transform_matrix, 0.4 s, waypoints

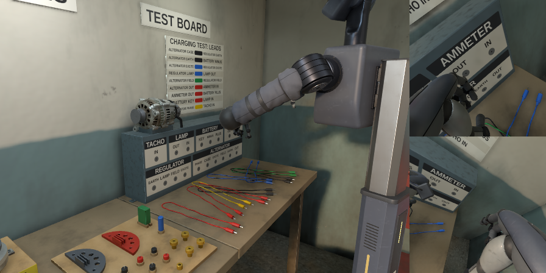R 475 -182 355, 0 0 -100, 100 0 0, 72, tips 15 -12 123, 15 106 124, 6 44 75, -10 40 66, -21 39 60. L 587 10 177, 0 -17 -98, -100 -4 1, 16, tips 17 -24 107, 17 -67 108, 6 -44 74, -10 -40 66, -21 -39 60. Base. Camera -446 1030 496, 79 -58 -21, -59 -81 0
right matrix: 0.002 1.000 0.000 0.475 1.000 -0.002 -0.001 -0.182 -0.001 0.000 -1.000 0.355; gripper: 0.072; thumb: 0.015 -0.012 0.123; index: 0.015 0.106 0.124; middle: 0.006 0.044 0.075; ring: -0.010 0.040 0.066; little: -0.021 0.039 0.060
left matrix: 0.042 -0.999 -0.001 0.587 -0.984 -0.041 -0.174 0.010 0.174 0.008 -0.985 0.177; gripper: 0.016; thumb: 0.017 -0.024 0.107; index: 0.017 -0.067 0.108; middle: 0.006 -0.044 0.074; ring: -0.010 -0.040 0.066; little: -0.021 -0.039 0.060
base: 0.000 0.000 0.000

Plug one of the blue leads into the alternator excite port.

left matrix: 0.055 -0.998 0.014 0.623 -0.968 -0.057 -0.246 -0.061 0.246 0.000 -0.969 0.086; gripper: 0.012; thumb: 0.017 -0.027 0.106; index: 0.018 -0.065 0.107; ring: -0.010 -0.041 0.066; little: -0.020 -0.039 0.060
